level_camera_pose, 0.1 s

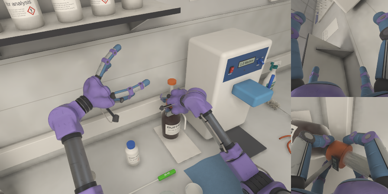R 95 655 823, -33 61 72, 47 -56 68, 52, tips 0 -31 177, 28 -3 175, -1 41 178, -42 13 178. L -101 352 636, 68 -17 71, 12 99 12, 195, tips 0 109 179, 110 0 179, 0 -110 179, -110 0 179. Camera 903, -4 59 80, 100 6 0
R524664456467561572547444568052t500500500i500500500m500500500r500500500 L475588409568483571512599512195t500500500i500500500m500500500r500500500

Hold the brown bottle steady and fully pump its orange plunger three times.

R524664455467560573547443568049t500499500i501500500m500501500r499500500
